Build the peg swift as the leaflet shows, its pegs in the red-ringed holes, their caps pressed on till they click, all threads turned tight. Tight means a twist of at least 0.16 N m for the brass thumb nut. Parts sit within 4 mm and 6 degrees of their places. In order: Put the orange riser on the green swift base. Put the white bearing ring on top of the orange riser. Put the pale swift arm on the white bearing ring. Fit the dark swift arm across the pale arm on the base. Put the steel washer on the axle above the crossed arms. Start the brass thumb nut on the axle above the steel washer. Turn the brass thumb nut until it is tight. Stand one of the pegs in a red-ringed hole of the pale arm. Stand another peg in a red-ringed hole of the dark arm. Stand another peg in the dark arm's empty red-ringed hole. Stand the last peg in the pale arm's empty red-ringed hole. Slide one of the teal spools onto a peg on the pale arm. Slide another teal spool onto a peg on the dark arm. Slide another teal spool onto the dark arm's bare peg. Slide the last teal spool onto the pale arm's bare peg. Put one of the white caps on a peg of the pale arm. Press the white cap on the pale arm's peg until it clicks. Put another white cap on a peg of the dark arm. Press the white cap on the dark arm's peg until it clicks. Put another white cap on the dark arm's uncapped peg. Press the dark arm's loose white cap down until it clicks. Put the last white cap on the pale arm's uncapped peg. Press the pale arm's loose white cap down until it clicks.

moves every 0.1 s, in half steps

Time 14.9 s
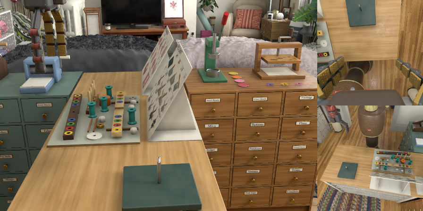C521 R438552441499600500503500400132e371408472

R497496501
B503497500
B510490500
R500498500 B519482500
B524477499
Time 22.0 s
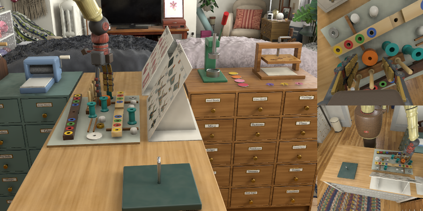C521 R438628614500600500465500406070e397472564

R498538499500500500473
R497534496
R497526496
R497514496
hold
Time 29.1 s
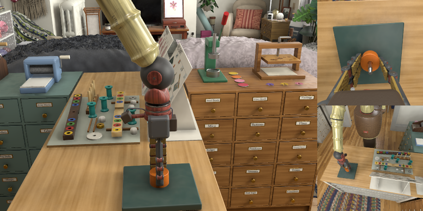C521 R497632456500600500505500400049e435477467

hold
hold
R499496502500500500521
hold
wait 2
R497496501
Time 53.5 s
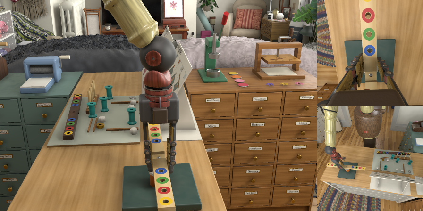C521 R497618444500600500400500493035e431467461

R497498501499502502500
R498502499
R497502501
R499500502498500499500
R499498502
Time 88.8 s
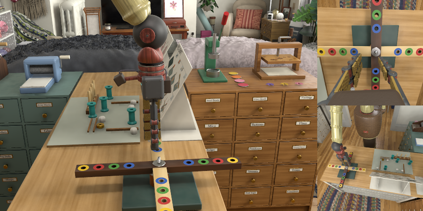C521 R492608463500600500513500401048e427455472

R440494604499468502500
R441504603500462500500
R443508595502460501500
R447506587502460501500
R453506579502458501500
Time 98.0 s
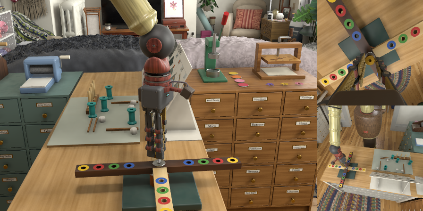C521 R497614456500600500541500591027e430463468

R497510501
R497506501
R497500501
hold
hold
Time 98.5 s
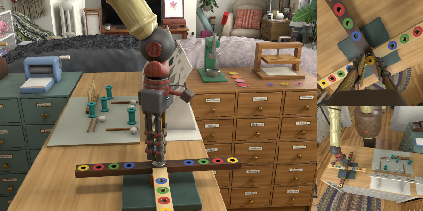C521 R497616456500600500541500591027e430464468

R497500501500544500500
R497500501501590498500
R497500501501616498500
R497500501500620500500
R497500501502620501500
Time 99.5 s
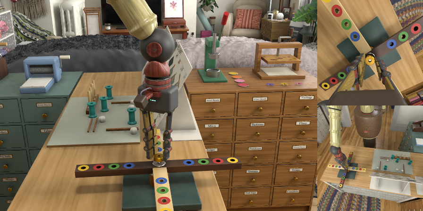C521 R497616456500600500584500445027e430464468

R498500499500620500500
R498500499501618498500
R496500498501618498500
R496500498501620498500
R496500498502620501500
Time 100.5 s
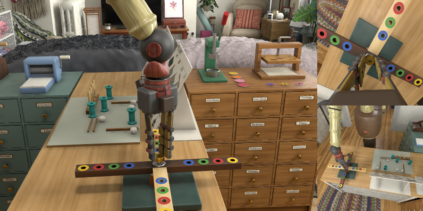C521 R497616456500600500412500452027e430464467

R496500500500620500500
R496500500501620498500
R496500500501618498500
R496500500500618500500
R496500500500620500500
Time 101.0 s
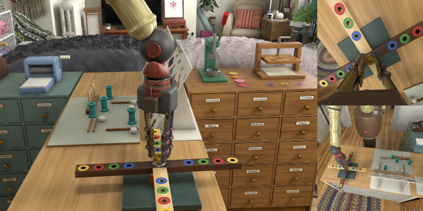C521 R497616456500600500413500550027e430464467

R496500503500620500500
R496500503500620500500
R496500503500612500511
R497500501500574500500
hold
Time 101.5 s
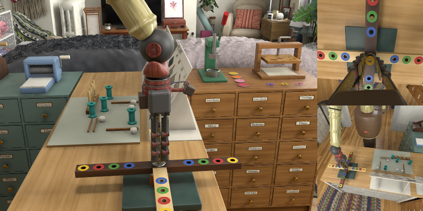C521 R497616456500600500488500599027e430464468

hold
hold
R497498501
hold
hold
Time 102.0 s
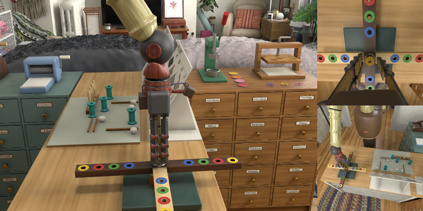C521 R496617456500600500490500599039e430465468

R498496499501494498500
R498496499500456500500
R498496499500412500500
R498496499500388500500
R496496498500382500500
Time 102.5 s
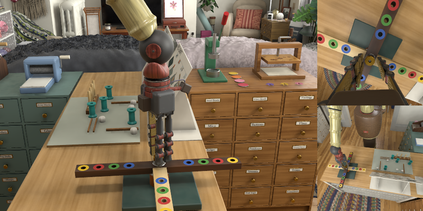C521 R497616456500600500443500582039e430465467

R496496498500382500500
R498496499500382500500
R498496499500382500500
R498496499500382500500
R498496499500384500500
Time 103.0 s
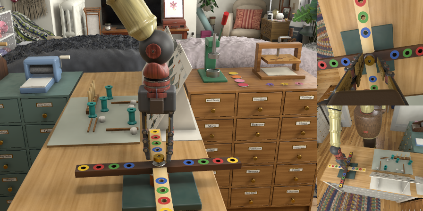C521 R496616456500600500400500504039e430465467

R500496500500384500500
R500496500498382499500
R500496500498382499500
R497496501500382500500
R497496501500382500500
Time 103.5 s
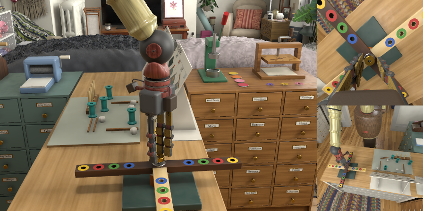C521 R497616456500600500454500411039e430465467

R499496502500382500500
R499496502500384500500
R500496500500384500500
R497498501500382500500
R497498501498382499500
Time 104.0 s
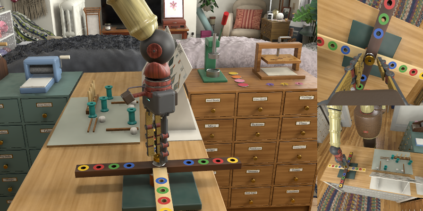C521 R497616456500600500552501414039e430465467

R497496501498382499500
R496496503500382500500
R498496504500382500500
R499496502500384500500
R497496501500384500500
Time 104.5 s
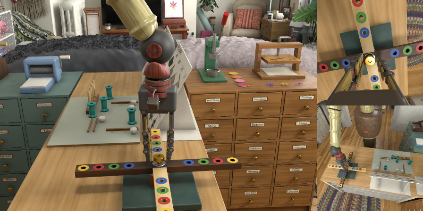C521 R497616456500600500600500500039e430465468

R497496501500382500500
R495496502498382499500
R496496500498382499500
R496496500500390500500
R497496501500428500500
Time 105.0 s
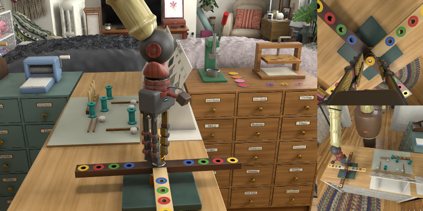C521 R497616456500600500560500580039e430465468

R499496502
hold
R500496500500500500477
hold
hold
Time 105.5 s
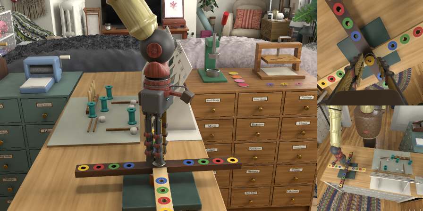C521 R497616456500600500541500591039e430465468

R496496500
hold
hold
hold
hold
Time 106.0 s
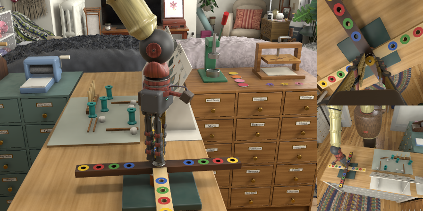C521 R497616456500600500541500591028e430464468

hold
hold
hold
hold
R499496502501546498500
R499496502501590498500
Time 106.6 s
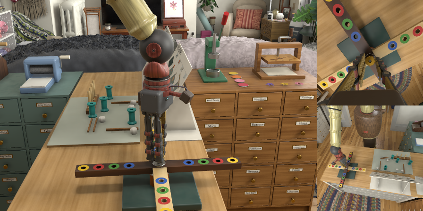C521 R497616456500600500550500587027e430464468

R502496501500616500500
R502496501502616501500
R502496501501618498500
R500496500501618498500
R501496498501618498500
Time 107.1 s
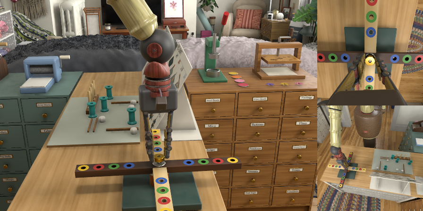C521 R497616456500600500600500503027e430465468

R501496498501618498500
R501496498500618500500
R501496498500618500500
R499496497500618500500
R499496497501618498500
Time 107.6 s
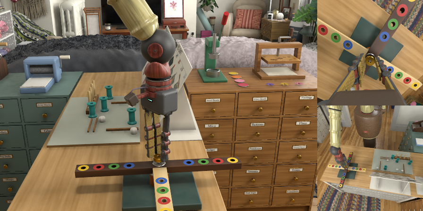C521 R497616456499600500554501416027e431465468

R499496497501618498500
R499496497500618500500
R499496497500618500500
R496496498500618500500
R496496498501618498500
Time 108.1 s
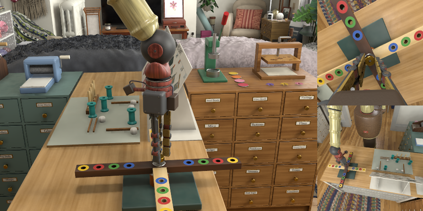C521 R497616456499600500456500410027e431465467

R496496498501618498500
R496496498500618500500
R496496498500618500500
R496496500498618499500
R496496500498616499500
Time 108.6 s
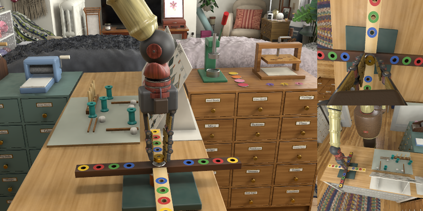C521 R497616456500600500400500492027e430465467

R497496501500616500500
R497498501501618498500
R497498501501618498500
R497496501500618500500
R497496501500618500500
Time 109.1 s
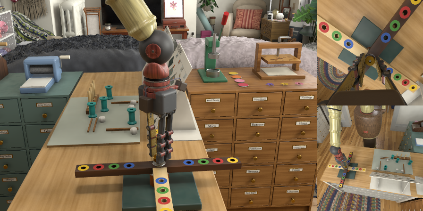C521 R496616456500600500441500581027e430465467

R499496502500610500511
R499496502500572500500
R499496502500530500500
hold
hold
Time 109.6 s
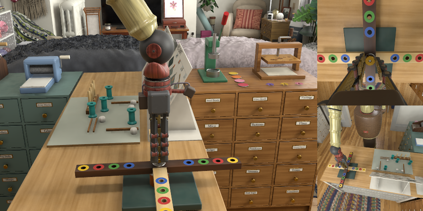C521 R497616456500600500490500600029e430465468

hold
R496498500500492500500
R496498500500454500500
R496496498500412500500
R498496499500388500500
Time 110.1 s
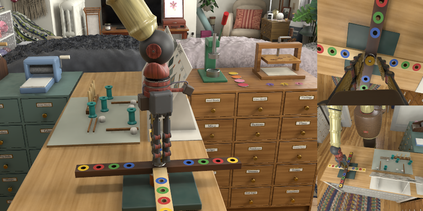C521 R496616456499600500461500592039e430465467

R499496497500384500500
R498498499500382500500
R498496499500382500500
R498496499500382500500
R498496499500382500500
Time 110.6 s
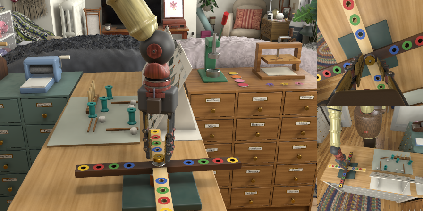C521 R497616456499600500401499514039e430465467

R498496499500382500500
R500496500500384500500
R500496500500384500500
R500498500500382500500
R499498502500382500500
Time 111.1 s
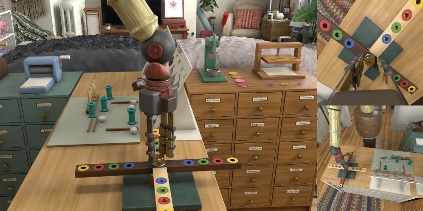C521 R497616455500600500437500423039e431465467

R499496502500382500500
R499496502500382500500
R499496502500382500500
R496498503500384500500
R496498503500384500500
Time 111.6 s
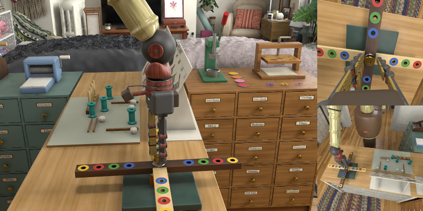C521 R498616456499600500533500406039e431465467

R496498503500382500500
R498496504500382500500
R496496503498382499500
R496496503499382497500
R495496502500382500500
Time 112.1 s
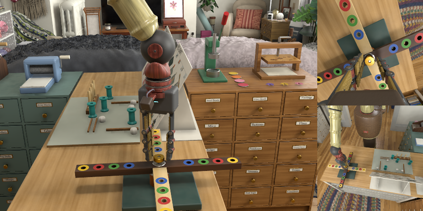C521 R497617456500600500598500480039e431465468

R497496501500384500500
R498496499500384500500
R496496500500382500500
R496496500500382500500
R496496500500390500500
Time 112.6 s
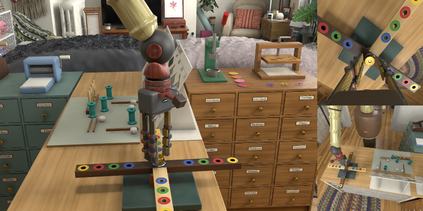C521 R497617456500600500575500566039e430465468

R498496499500428500500
hold
Re515500501
R497496501501500498477
hold
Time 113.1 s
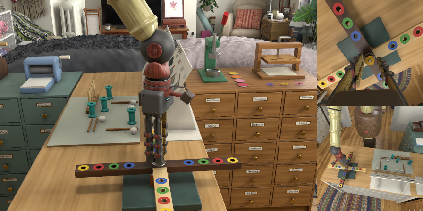C521 R497616456500600500541500591039e431464468

hold
hold
hold
hold
hold
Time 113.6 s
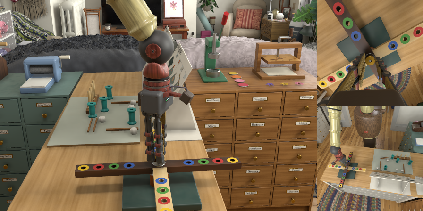C521 R497616456500600501541499591028e431464467

hold
hold
hold
R499498502500546500500
R499498502500592500500
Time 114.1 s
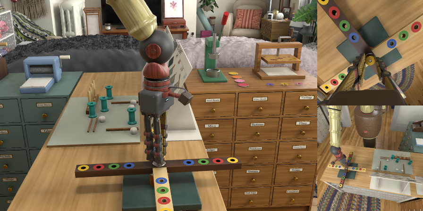C521 R497616456500600500558500582027e431464467

R499498502500616500500
R499498502500618500500
R499498502500618500500
R499498502500618500500
R500498500502618501500
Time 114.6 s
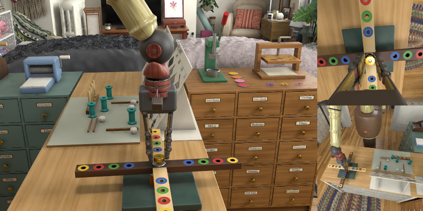C521 R497616456500600500600500493027e431464468

R500498500502618501500
R500498500500618500500
R498498499500618500500
R498498499501618498500
R498498499501618498500
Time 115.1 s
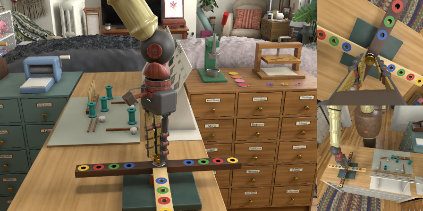C521 R497616456500600500545500411027e431465468

R498498499501618498500
R498498499500618500500
R496498498500618500500
R496498498501618498500
R496498498501618498500
